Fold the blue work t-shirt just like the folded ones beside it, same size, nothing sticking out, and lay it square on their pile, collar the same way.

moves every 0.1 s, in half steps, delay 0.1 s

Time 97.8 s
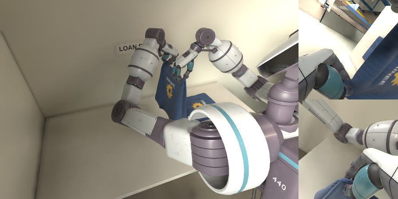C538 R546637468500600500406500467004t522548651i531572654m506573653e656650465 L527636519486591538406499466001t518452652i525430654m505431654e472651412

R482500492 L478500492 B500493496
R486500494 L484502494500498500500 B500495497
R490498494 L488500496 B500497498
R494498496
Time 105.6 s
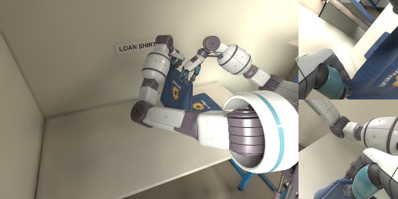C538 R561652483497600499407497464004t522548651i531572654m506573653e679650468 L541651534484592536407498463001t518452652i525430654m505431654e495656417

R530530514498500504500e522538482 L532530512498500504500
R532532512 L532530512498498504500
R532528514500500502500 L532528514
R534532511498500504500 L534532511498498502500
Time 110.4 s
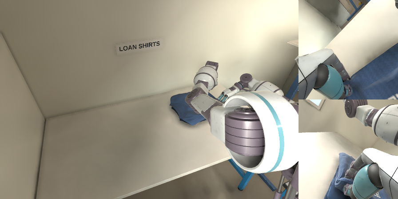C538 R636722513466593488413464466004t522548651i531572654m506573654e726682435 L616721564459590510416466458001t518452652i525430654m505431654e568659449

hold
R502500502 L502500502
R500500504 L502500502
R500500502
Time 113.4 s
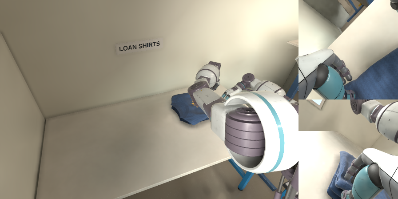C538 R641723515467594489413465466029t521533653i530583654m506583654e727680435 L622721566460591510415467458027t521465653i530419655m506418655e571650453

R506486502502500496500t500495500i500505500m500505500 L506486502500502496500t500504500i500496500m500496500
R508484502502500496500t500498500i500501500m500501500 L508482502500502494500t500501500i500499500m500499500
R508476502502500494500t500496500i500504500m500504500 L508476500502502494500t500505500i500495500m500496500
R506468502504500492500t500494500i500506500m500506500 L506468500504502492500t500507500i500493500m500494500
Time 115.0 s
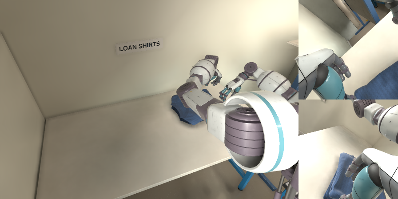C538 R643706514483598494409482464050t521523653i530593655m506593654e734672439 L623704564476596517409484461050t521477653i530407655m506407655e555651451

hold
hold
R502494496500508498500 L488492492500496498500
R504486490500514498500 L476482482500494496500e454504489
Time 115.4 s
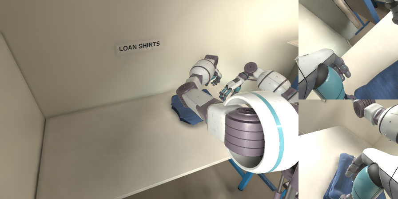C538 R643706514483598494409482464050t521523653i530593655m506593654e734672439 L623704564476596517409484461050t521477653i530407655m506407655e555651451

R504482486500518498500 L468476474500492496500
R504482484500520496500 L466474473500490494500
R506484486500520496500 L464476471500490494500
R506482486498522496500 L462476469500490494500
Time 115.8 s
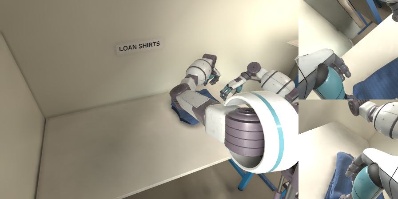C538 R644702511485599496404485476050t521523653i530593655m506593654e739672435 L617699559478596516412487455050t521477653i530407655m506407655e544652448

R506480484498524496500 L459472467500488492500
R506478482500526496500 L455468465500486492500
R504476482500528496500 L453468461500486492500
R502476480500528494500 L451470457500486492500
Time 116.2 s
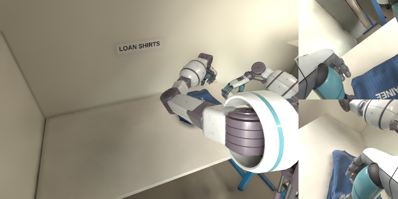C538 R645698508488599498401488493050t521523653i530593655m506593654e746671430 L609693552482597515415492447050t521477653i530407655m506407655e531655442

R502476480498530494500 L449470455500486490500
R502476480498532494500 L447474453500484490500
R500478480500532494500 L445474451500484490500e433504455
R500476478500532494500 L447474447498484490500
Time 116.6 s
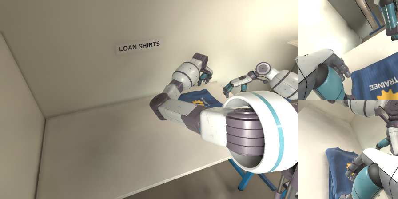C538 R646693504493600499402493517050t521523653i530593655m506593654e752668426 L598687542487598514421499438050t521477653i530407655m506407655e516658433

R500476478500534494500 L445476447500484490500
R500478478500534494500 L445484445500484490500
R498480478498534494500 L445488443498482490500
R498480478498536494500 L445490441498480492500
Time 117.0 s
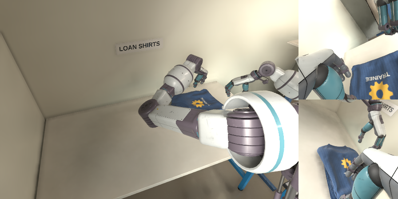C538 R646688499498600500409498541050t521523653i530593655m506593654e756666423 L586682531493599514430505429050t521477653i530407655m506407655e502660421

R496480478500536496500 L445492441498476494500
R494480478500536500500 L447494441496472496500
R492480478500536500500 L449496439494472498500
R488482478500536500500 L451496439494472498500
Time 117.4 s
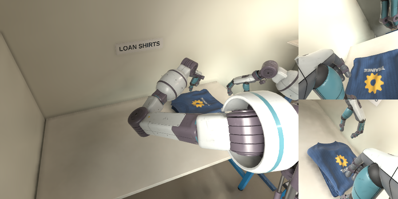C538 R645683495500600500423500564050t521523653i530593655m506593654e757667422 L575680518496599512444508418050t521477653i530407655m506407655e490661408

R484484478500534498500 L451496441494472496500
R480486478500534498500 L451498439494474496500
R478486480500534498500 L451498439496474498500
R478486480500532498500 L453496441496474498500e461482447
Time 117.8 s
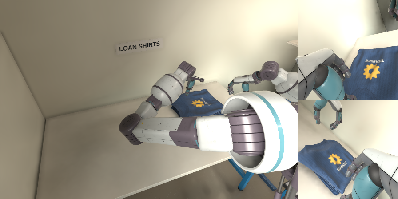C538 R642679490500600500443500582050t521523653i530593655m506593654e753670423 L564679504497600508462506408050t521477653i530407655m506407655e481661395

R478486480500530498500 L457496443494476498500
R476488482500530500500 L459498445494478498500
R476490484500528498500 L461500447496478498500
R476492484500526498500 L463500447496478498500
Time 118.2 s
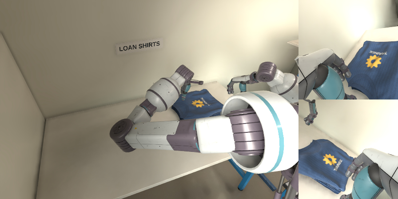C538 R637676486499600500464499593050t521523653i530593655m506593654e745674428 L555678491498600504480504402050t521477653i530407655m506407655e473657383

R474490484500524498500 L465498451496480498500
R476492486498524498500 L467498452496482498500
R478494488498522498500 L471500456496482498500
R480496488500520498500e458504523 L473500460496484500500
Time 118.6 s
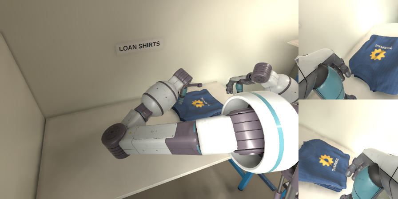C538 R632674483499600500483500599050t521523653i530593655m506593654e734678433 L547678480499600502495502400050t521477653i530407655m506407655e468653372

R482496488500518498500e464500523 L475500464496486500500
R484494490500514498500e466500521 L482500468498488498500
R490498494500508498500e478502512 L488502480
L496498494498498500500
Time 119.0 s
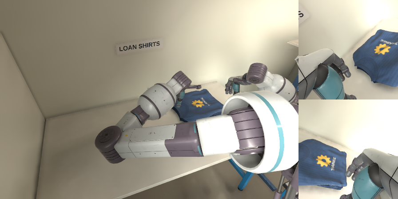C538 R628673480500600500497500600050t521523653i530593655m506593654e726679437 L542678472500600500507500400050t521477653i530407655m506407655e464648364

hold
hold
hold
hold
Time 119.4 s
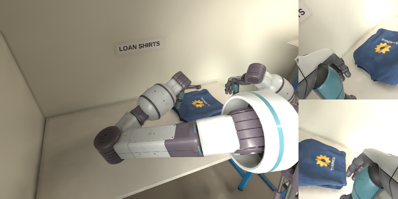C538 R628673480500600500498500600050t521523653i530593655m506593654e725679438 L541678471500600500507500400050t521477653i530407655m506407655e463648364

L500502498
R498502500
R500502500
hold
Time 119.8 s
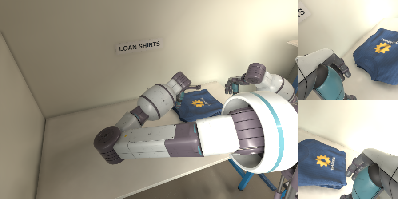C538 R628673480500600500498500600050t521523653i530593655m506593654e725679438 L541678471500600500507500400050t521477653i530407655m506407655e463648364

hold
hold
R484504500498496500500e504484512 L500502516500502500500
R470510502498490500500e504472522 L503504534
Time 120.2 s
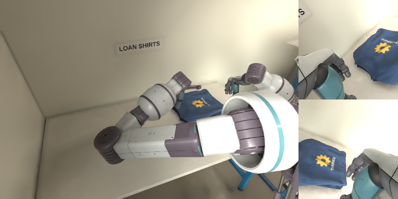C538 R628673480500600500498500600050t521523653i530593655m506593654e725679438 L541678471500600500507500400050t521477653i530407655m506407655e463648364

R462512507500488500500e494482520 L503506546500504500500
R458516507500486500500e482498512 L505508550500504500500
R452516505500484502500e476504508 L505508552502504500500
R450518503500484502500e476506506 L505510554502504500500
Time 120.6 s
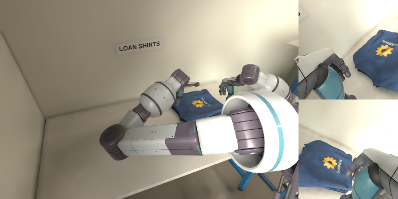C538 R619676481501600500488500599050t521523653i530593655m506593654e724675442 L542679481500600499505499400050t521477653i530407655m506407655e467652371

R448524503500482502500 L507516556502506500500
R444524507500482502500 L507516560502506500500
R444530507500480500500 L505522560500506500500
R442530509500478502500 L505524562502506500500
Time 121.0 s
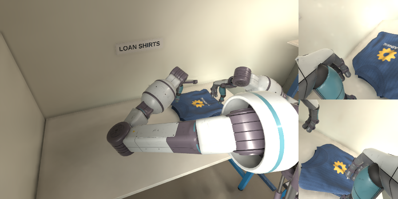C538 R607681482501600499475501597050t521523653i530593655m506593654e718677444 L544683494500600499500499400050t521477653i530407655m506407655e472657379

R442534507500478502500 L507528560502506500500
R442536507500478502500 L507530558502506502500
R444538507502478502500e480504502 L507532556502508500500e522512532
R446542509502476502500 L507536554502508500500e522510530
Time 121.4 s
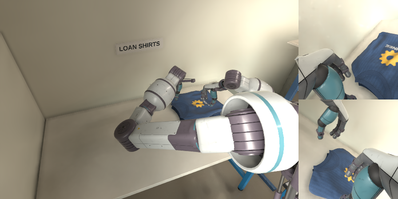C538 R595689484501600499459501591050t521523653i530593655m506593654e711679445 L545689507500600499495499400050t521477653i530407655m506407655e478661388

R446544509500476502500e476516494 L505538552502506500500
R448546509500476502500e470526488 L505540548502506500500
R450546509500478502500 L505540544502506500500
R454542509500478502500 L505538540502506500500
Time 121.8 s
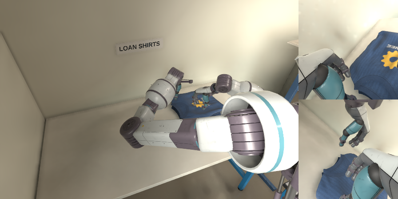C538 R583698486501600499444501583050t521523653i530593655m506593654e706681444 L546697518500600499490499401050t521477653i530407655m506407655e483664395

R458546509500482502500 L505540536502506500500
R460548509500484502500 L504542532502506500500
R464548507500486502500 L504544528502504500500
R468548508500488502500 L502546524502504500500
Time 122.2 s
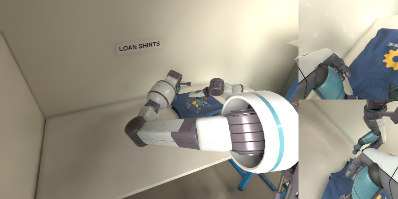C538 R574708487501600499433501574050t521523653i530593655m506593654e700683444 L547706525500600499485499401050t521477653i530407655m506407655e488667399

R470548506500490502500 L504548520
R472546506502492502500 L504548518502502500500
R478542506502492502500 L502544516502504500500
R480540506500492502500 L502542512
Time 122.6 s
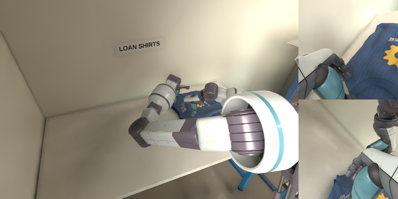C538 R568718489501600499428501569050t521523653i530593655m506593654e696686443 L548716530500600500483500401050t521477653i530407655m506407655e492671401

R482534506500492502500e492500500 L502538510500502500500
R486530506500494500500 L502534508
R494516504 L500518506
R498508500
